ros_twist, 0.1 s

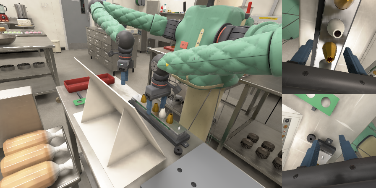R 549 -59 952, 0 0 -100, -67 -74 0, 44. L 507 175 897, 0 0 -100, 100 5 0, 70. Camera 888 602 1273, -50 -73 -47, -84 53 7

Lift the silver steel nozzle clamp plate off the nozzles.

right_twist: {linear: {x: 0.000, y: 0.001, z: 0.000}, angular: {x: 0.00, y: 0.00, z: 0.00}}
right_gripper: {position: 0.044}
left_twist: {linear: {x: 0.004, y: -0.008, z: 0.006}, angular: {x: 0.00, y: 0.00, z: 0.00}}
left_gripper: {position: 0.030}
